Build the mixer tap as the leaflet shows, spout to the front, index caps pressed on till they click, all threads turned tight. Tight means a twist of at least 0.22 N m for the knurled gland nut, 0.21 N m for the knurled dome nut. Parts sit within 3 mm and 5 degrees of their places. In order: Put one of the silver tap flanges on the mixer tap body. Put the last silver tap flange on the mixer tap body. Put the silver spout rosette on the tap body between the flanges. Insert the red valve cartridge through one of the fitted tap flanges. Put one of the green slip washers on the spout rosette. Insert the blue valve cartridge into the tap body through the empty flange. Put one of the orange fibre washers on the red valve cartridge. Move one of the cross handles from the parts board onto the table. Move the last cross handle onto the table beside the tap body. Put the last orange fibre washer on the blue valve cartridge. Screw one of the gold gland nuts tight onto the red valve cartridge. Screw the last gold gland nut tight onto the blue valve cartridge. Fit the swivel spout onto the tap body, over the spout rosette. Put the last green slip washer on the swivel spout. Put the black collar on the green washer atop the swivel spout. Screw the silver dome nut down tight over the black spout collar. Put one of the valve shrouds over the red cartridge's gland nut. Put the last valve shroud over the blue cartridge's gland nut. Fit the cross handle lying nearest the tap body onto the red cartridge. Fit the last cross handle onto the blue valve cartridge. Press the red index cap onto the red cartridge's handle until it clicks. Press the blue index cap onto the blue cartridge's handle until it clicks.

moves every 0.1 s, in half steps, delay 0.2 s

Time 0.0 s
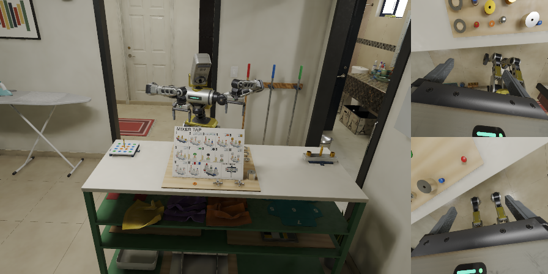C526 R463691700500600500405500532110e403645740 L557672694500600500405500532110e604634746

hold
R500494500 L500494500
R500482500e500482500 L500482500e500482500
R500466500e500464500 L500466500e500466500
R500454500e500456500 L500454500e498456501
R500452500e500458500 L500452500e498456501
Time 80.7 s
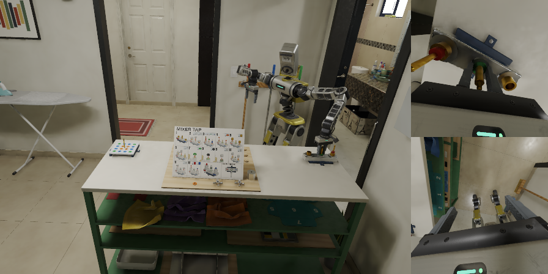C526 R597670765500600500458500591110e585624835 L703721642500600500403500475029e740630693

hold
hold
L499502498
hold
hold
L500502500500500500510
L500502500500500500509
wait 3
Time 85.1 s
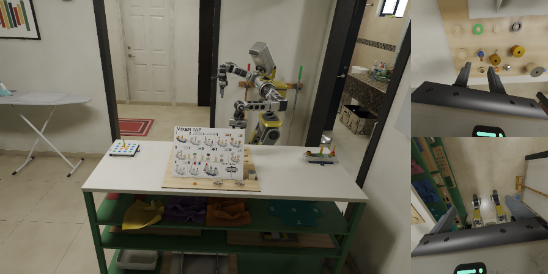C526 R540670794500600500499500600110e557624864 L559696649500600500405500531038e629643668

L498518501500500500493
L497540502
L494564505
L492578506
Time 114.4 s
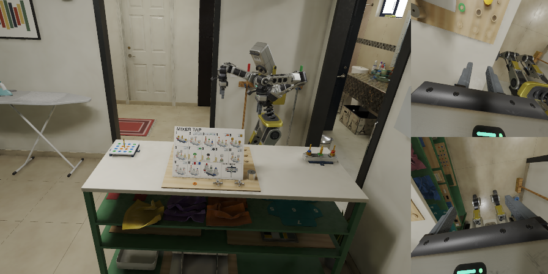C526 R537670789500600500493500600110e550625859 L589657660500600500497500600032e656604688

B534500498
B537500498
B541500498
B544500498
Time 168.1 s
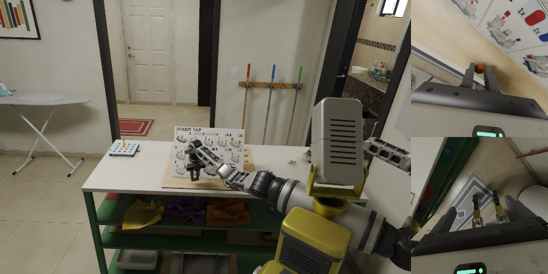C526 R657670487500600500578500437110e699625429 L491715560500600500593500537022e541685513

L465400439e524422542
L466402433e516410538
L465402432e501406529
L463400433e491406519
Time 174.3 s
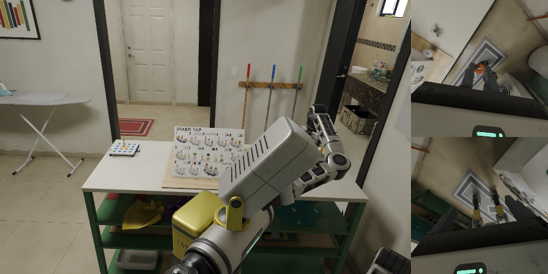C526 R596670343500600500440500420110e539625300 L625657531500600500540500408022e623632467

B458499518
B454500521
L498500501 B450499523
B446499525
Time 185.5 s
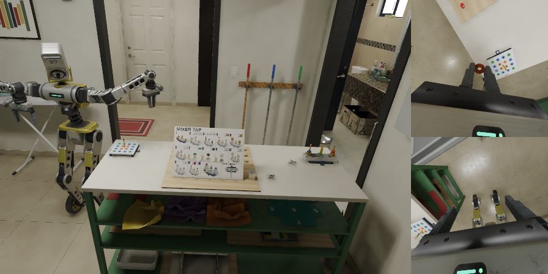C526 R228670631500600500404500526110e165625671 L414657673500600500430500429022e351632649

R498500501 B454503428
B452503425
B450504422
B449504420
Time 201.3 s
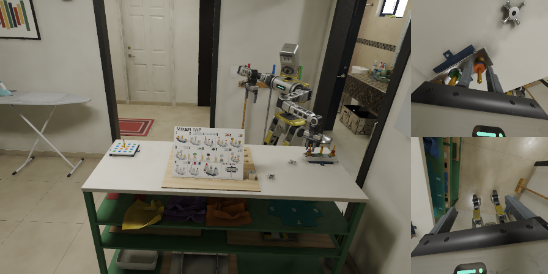C526 R597670765500600500460500592110e586625836 L683712642500600500430500571031e644650702

L454428484500494500500
L422450471500486500500e494470509
L396480460500482500500
L384496456500482500500
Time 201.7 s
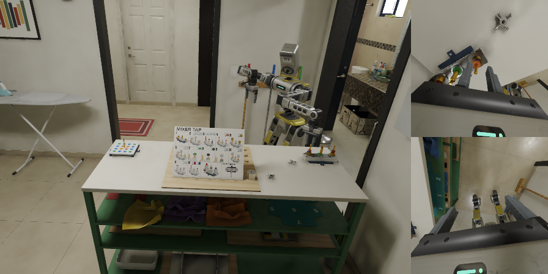C526 R597670765500600500460500592110e586625836 L676699640500600500427500569031e643643704

L385500458498482501500
L392500460498482501500
L401500463500484500500
L424502471500486503500
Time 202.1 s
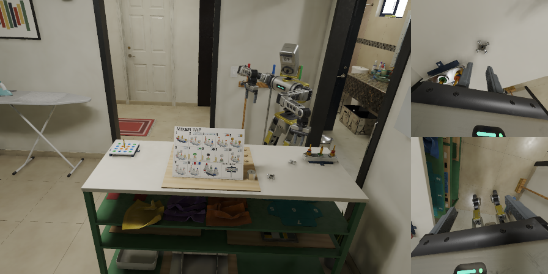C526 R597670765500600500460500592110e586625836 L651698631501600500419501558031e644644702

L450502479500490503500
L476500488
hold
hold
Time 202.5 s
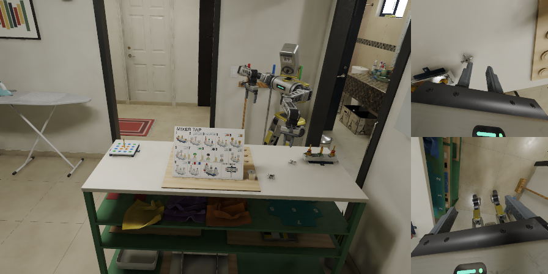C526 R597670765500600500460500592110e586625836 L636698625500600500414500551031e650645696

hold
hold
hold
L503498498498496501500
L510496493497490500500
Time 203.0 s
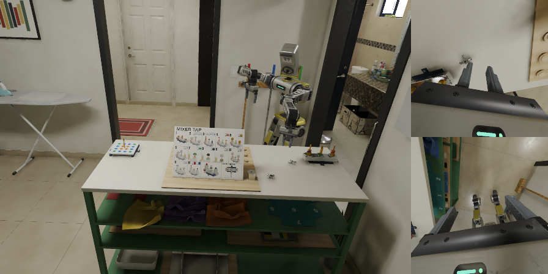C526 R597670765500600500460500592110e586625836 L636698625500600500414500551031e650645696

L513492488496486498500
L517490485494482499500
L520488483496476501500e508508497
L522484479493472500500e508512491
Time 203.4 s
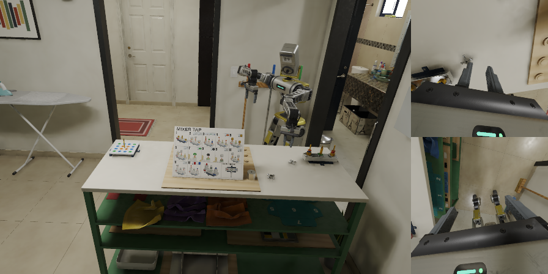C526 R597670765500600500460500592110e586625836 L638697623501600498410502544031e651645696

L527482475490470500500e507514490
L528476474488466501500e507510492
L528472474488464501500e510512490
Re499498498 L527468473487462502500e513512491
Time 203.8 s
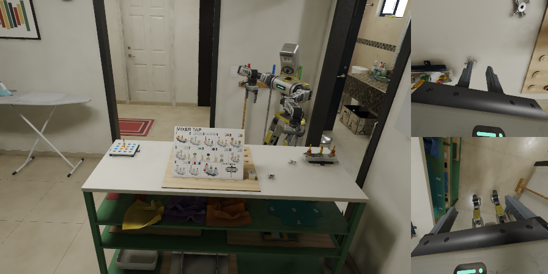C526 R597670765500600500460500592110e587626836 L644693618501600491403503523031e653647694

Re499498498 L526466471485462503500e513512491
Re500498500 L522464472484460505500e513514491
L517460475484460505500e516516491
L513458478482462506500e516518488
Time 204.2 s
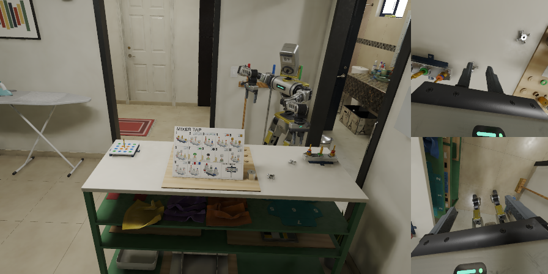C526 R597670765500600500460500592110e586625836 L649686612503598482400502494031e655650692

L505458479479464505500e513518491
L498460484479464505500e513516491
L492464489482466506500e515518494
L485466493483470507500e516516491
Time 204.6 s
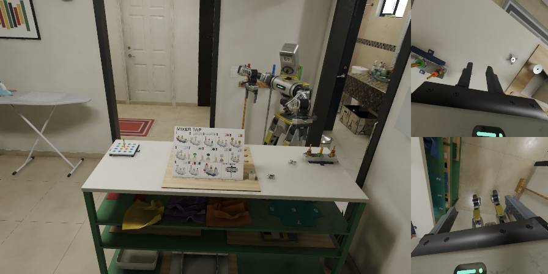C526 R597670765500600500460500592110e586625836 L651676608506595469406495465031e659654690

L477474499483472507500e516520491
L471482504485476506500e517518490
L463492507488484504500e518516491
L458502511493500500500e522514489
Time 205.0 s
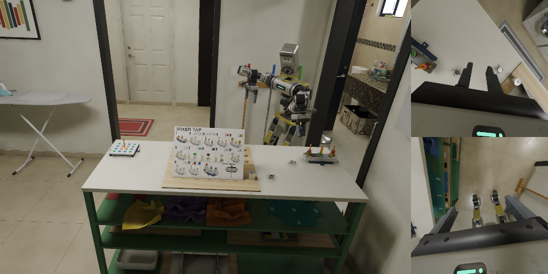C526 R597670765500600500460500592110e586625836 L647670607510591459417485446031e662658688

L455514513499522496500e523512488
L456524515507540492500e528508487
L460530517513550491500e528502487
L465536520515552489500e529504489
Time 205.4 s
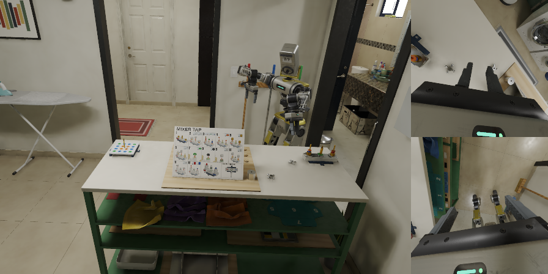C526 R597670765500600500460500592110e586625836 L638671610509589455413484452031e667660686

L471540524515552489500e531504488
L478544528517550490500e529504489
L485546531520546490500e526502491
L489548533520544490500e526502491
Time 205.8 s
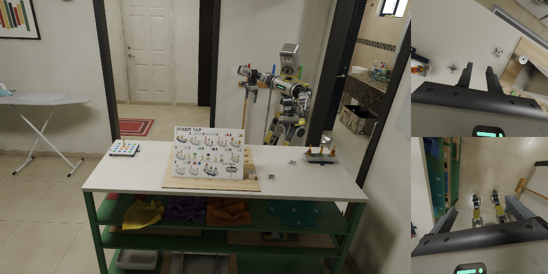C526 R597670765500600500460500592110e586625836 L631679614501593463401496488031e673661683

L496548532520540493500e527502490
L501546532520534493500e524500492
L504542532521530495500e518500494
L505540531519528496500e518502494
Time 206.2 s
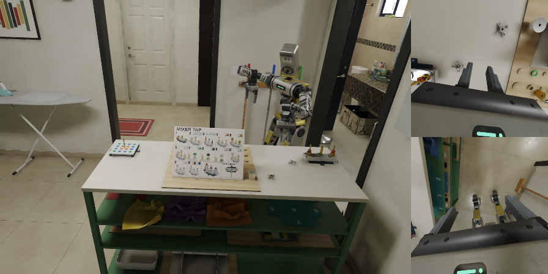C526 R597670765500600500460500592110e586625836 L630690621498597477402503519031e679661681

L509534526518524497500e518498494
L509530523515520497500e515500497
L510524520513516498500e510502497
L507522520512512499500e510502497
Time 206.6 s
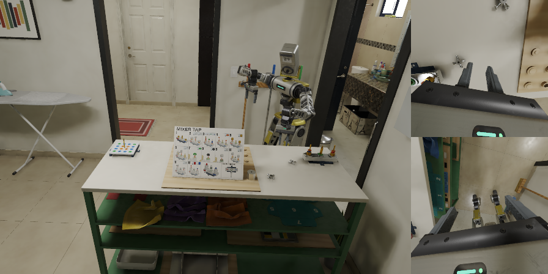C526 R597670765500600500460500592110e586625836 L631698627499600491408502539031e683662680

L508516514509508498500e510498497
L506510508506506498500
L502504506504504499500
L500502503
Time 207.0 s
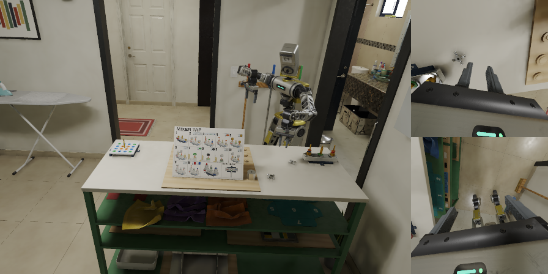C526 R597670765500600500460500592110e586625836 L633702631500600499411501546031e685662680

hold
hold
hold
L502504506500490500520
L507508512500478500500
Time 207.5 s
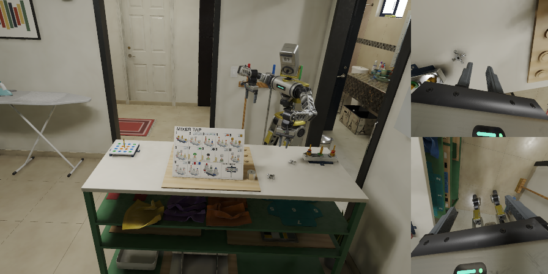C526 R597670765500600500460500592110e586625836 L633703631500600500412500548031e685662680

L511512519500466500500
L515514524500456500500
L515516524500452500500
L514516522500456500500
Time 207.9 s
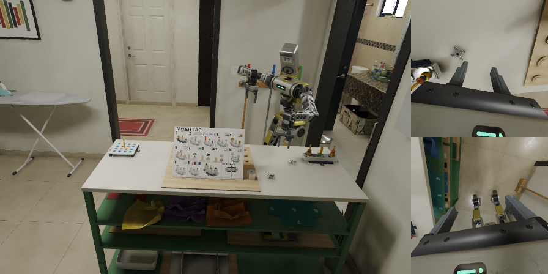C526 R597670765500600500460500592110e586625836 L635705635500600500404500530051e690665680

L510512517500466500500
L507508512500476500500
L503504508501488502500
hold
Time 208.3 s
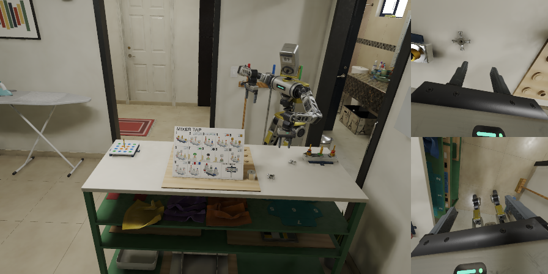C526 R597670765500600500460500592110e586625836 L637708639500600500400500499051e696667680

L502500499500500500500
hold
B501500499
B508500491
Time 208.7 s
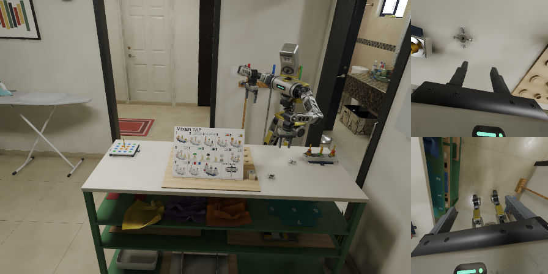C526 R597670765500600500460500592110e586625836 L638708640500600500400500497051e696667680

B521500475
L493502500 B534499458
R493504500 B545498445
R495502504 L494500502 B552497438
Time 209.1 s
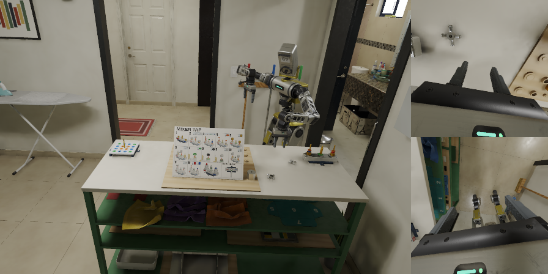C526 R584670770500600500469500595110e581625840 L613708641499600500400499506051e680667676

B554497435
L498500501 B551497438
B543497447
B532498460
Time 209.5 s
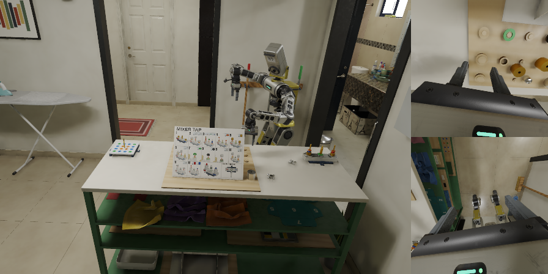C526 R559670782500600500485500599110e568625853 L565708650500600500403500523051e633667674

R504498499 L504498499 B519499476
L506498498
R505498496 L506498495
hold
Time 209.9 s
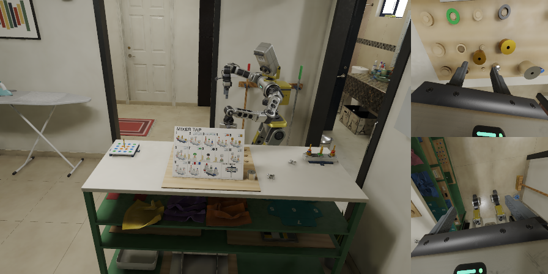C526 R548670790500600500494500600110e563625860 L544708657500600500405500531051e613667675

L500500500
hold
hold
hold
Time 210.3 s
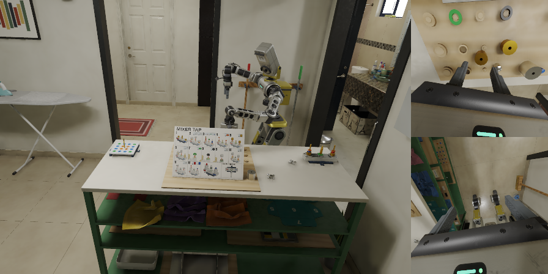C526 R549670789500600500493500600110e563625859 L545708657500600500405500531051e614667675

L497514502
L494530505
L494546505
L494556505
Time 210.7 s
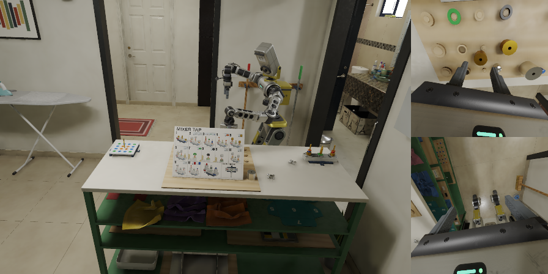C526 R549670789500600500493500600110e563625859 L545711657500600500405500531051e614668676

L495560504
L498556501
L500544500
L500530500
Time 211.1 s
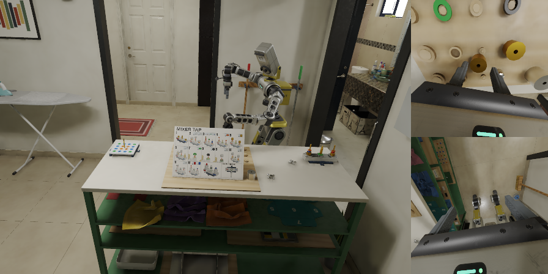C526 R549670789500600500493500600110e563625859 L544723658500600500405500531051e613673677

L502516499
hold
hold
hold
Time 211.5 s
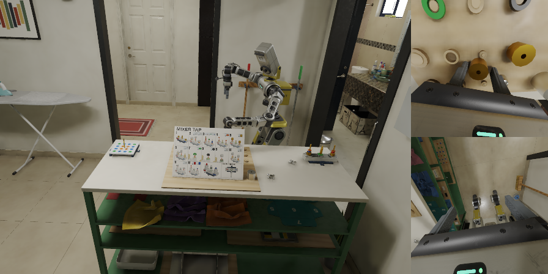C526 R549670789500600500493500600110e563625859 L544728658500600500405500531051e613674678

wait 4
L503498500500500500481
hold
L500500500
hold
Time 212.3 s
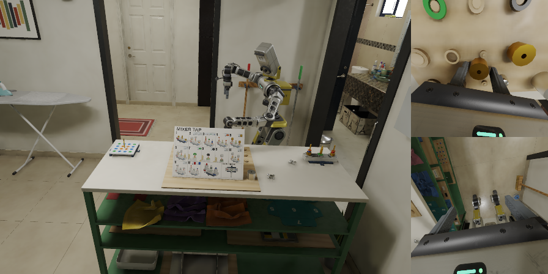C526 R549670789500600500493500600110e563625859 L544727658500600500405500531040e614674677

hold
hold
L500480500
L504456499500496500500
L530440490500478500500
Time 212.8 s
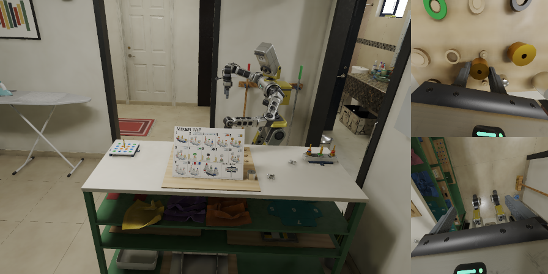C526 R549670789500600500493500600110e563625859 L544726658500600500405500531040e614674677

L561436482500458500500
L592448473500440500500
L607464466500428500500e610422461
L608472468502426499500
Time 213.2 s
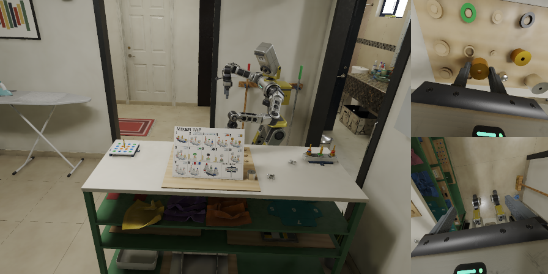C526 R549670789500600500493500600110e563625859 L559713653500600499400500496040e626667671

L602470473502430499500
L603470472500428500500e573344508
L610470467500424500500e566362526
L616470465501420502500e563390536
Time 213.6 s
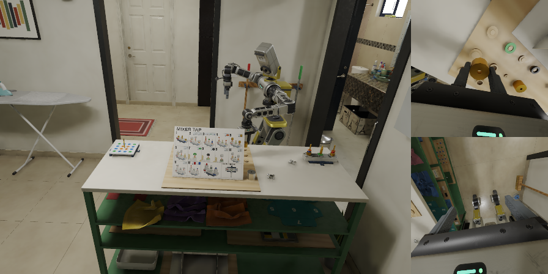C526 R549670789500600500493500600110e563625859 L579708648500600499413500451040e646638668

L616470465500420500500e558414539
L616470465500422500500
L616470465502422499500
L609472470502426499500
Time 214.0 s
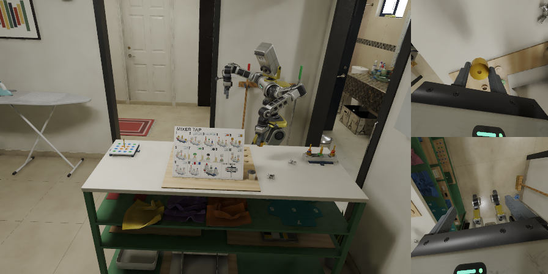C526 R549670789500600500493500600110e563625859 L604702640499600500457499410040e660618676

L598474471499434498500
L578478478499448498500
L555484484499462498500
L530492490500480500500
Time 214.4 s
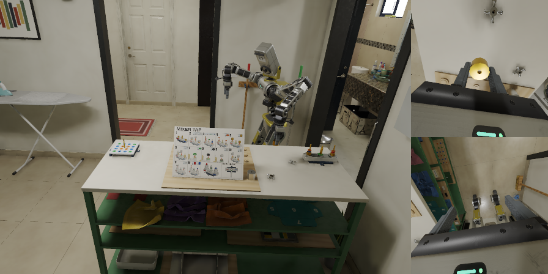C526 R549670789500600500493500600110e563625859 L627696633500600500509500400040e668610683

L511496495500494500500
hold
hold
hold
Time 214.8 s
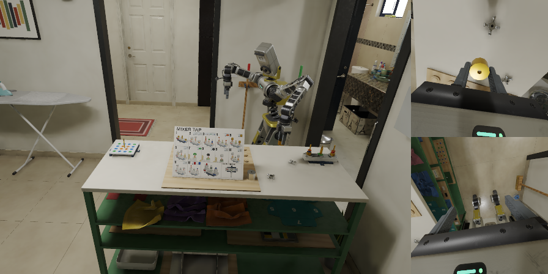C526 R549670789500600500493500600110e563625859 L629695632500600500514500401040e669610684

B495500506
B485500519
L506500501 B472499536
B461498551
R506498498 L507498500501498502500 B454497561
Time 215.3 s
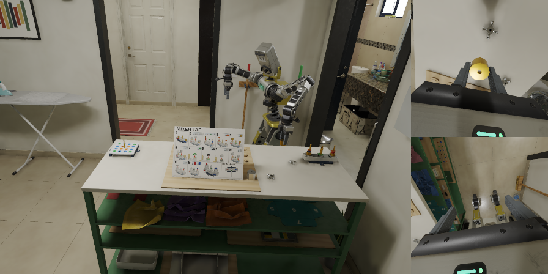C526 R553670786501600500490500599110e566625855 L639695632501600500518499402040e681609686

B450497566
B450497565
B455498560
B463498550
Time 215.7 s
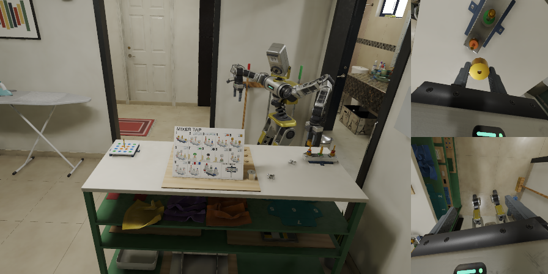C526 R581670769500600500469500595110e577625841 L698696637500600500539500408040e723610698

B473499536
B485499520
R496502501 L494498499
L492500499500502497500
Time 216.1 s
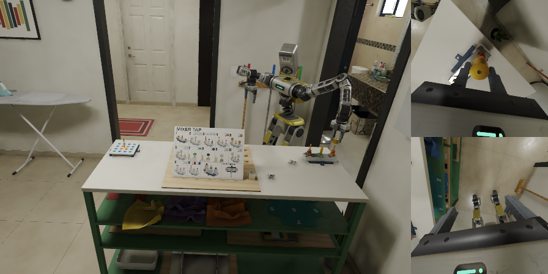C526 R598670764500600500459500591110e585625834 L728695646499600500549500413040e747610709

R496502501
L500500500500500500500
L503498500
hold
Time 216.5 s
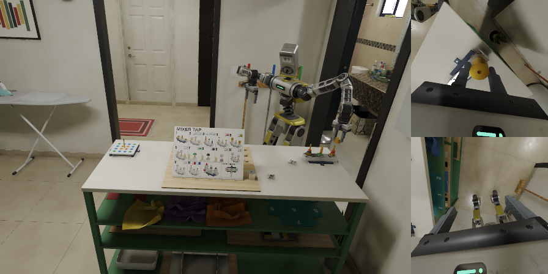C526 R597670764500600500458500591110e585625834 L728696646500600500549500413040e746610708

hold
L496504498
L493506498
L494504499
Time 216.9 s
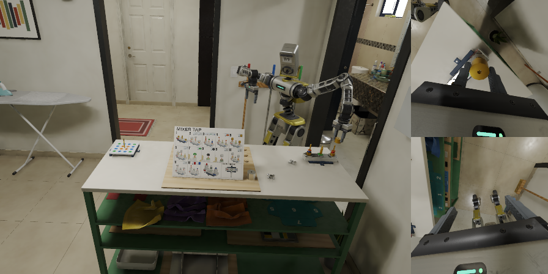C526 R597670764500600500458500591110e585625834 L728696646500600500549500413040e746610708

L497502500
hold
hold
L500498500
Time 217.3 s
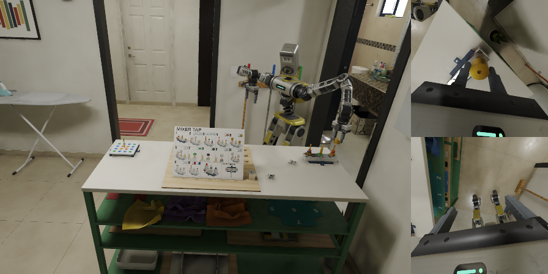C526 R597670764500600500458500591110e585625834 L727697645500600500549500413040e746610707

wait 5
L497498500
hold
L500500500
hold
hold
hold
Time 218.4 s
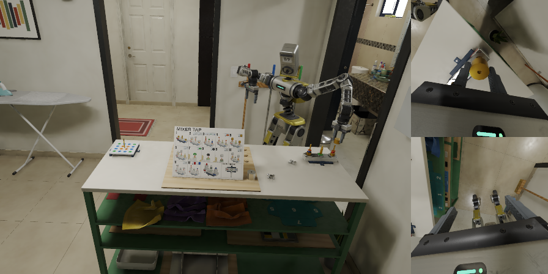C526 R597670764500600500458500591110e585625834 L727697645500600500549500413040e746610707

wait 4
L488502491
L480508483
L480520483
L486530488
L492532493
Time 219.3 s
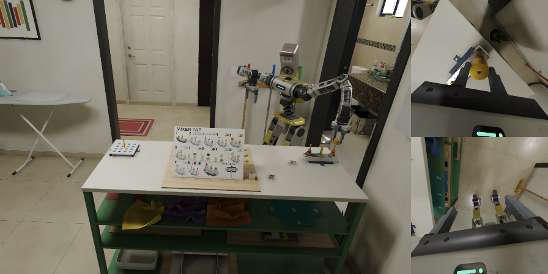C526 R597670764500600500458500591110e585625834 L724699643500600500549500413040e744612704

L499528498
L500520500
L500514500
L500508500
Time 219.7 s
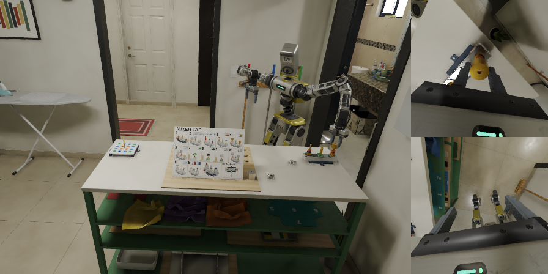C526 R597670764500600500458500591110e585625834 L723705642500600500549500413040e743615701

hold
hold
hold
L500516500
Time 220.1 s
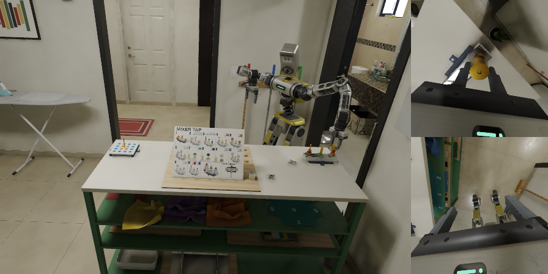C526 R597670764500600500458500591110e585625834 L723706642500600500549500413040e743616701

L500532500
L500538500
L500532500
L501520502
